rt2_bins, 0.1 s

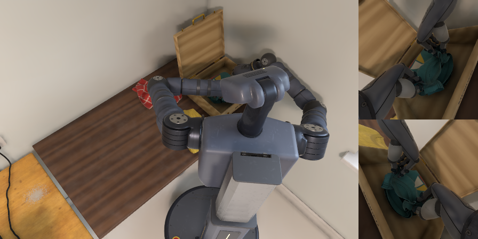R 589 -52 60, 1 4 -100, 26 97 4, 0, tips 17 37 125, 22 53 126, 5 50 124, -12 47 121, -28 49 109. L 499 34 61, 5 1 -100, -96 -28 -5, 0, tips 16 -42 125, 23 -56 127, 3 -52 125, -13 -47 122, -28 -49 109. Base. Camera -498 211 1266, 57 1 -82, 7 -100 4

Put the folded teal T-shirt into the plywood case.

0 129 128 126 128 128 128 255 128 128 128 128 128 128 128 128 128 128 128 128 128 128 128 129 128 126 128 128 128 255 128 128 128 128 128 128 128 128 128 128 128 128 128 128 128 128 128 128
